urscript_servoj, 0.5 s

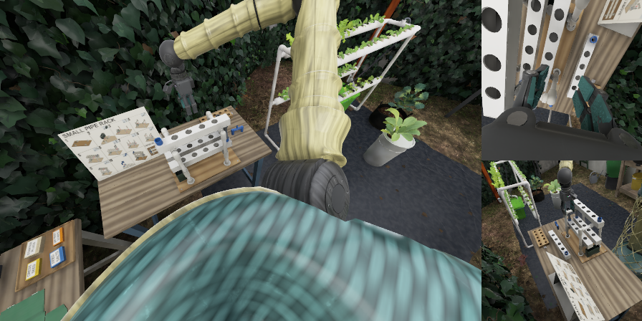R joints 135 58 33 107 -72 -68 -35, 678 -423 351, -1 0 -100, 93 -35 -1, 56. Torso joints 795. Base. Camera 81 -56 853, 34 -44 -83, -80 -60 -1
servoj([2.3492, 1.0107, 0.5717, 1.8748, -1.2590, -1.1952, -0.6069])
rq_move(128)
set_torso([0.795])
set_base([0.000, 0.000, 0.0000])

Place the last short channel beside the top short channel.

servoj([2.1429, 0.9482, 0.5972, 1.6337, -1.2376, -1.0881, -0.7842])
set_base([0.000, 0.000, 0.0002])
